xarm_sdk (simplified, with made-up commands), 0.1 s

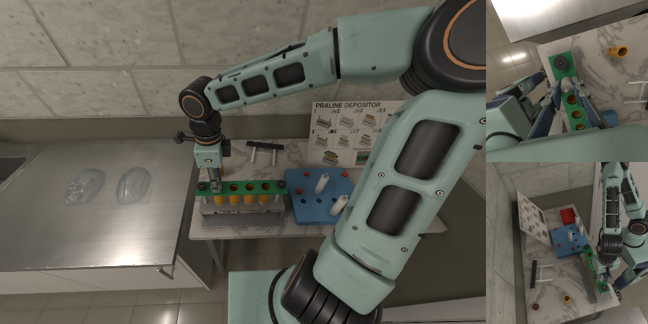R 332 204 193, 0 0 -100, 100 0 0, 25. Base. Camera -1 132 647, 68 -2 -74, -3 -100 0
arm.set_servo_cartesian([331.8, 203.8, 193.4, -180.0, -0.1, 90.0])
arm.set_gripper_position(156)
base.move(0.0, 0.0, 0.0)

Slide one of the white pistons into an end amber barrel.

arm.set_servo_cartesian([331.8, 203.7, 193.4, -180.0, -0.1, 90.0])
arm.set_gripper_position(243)
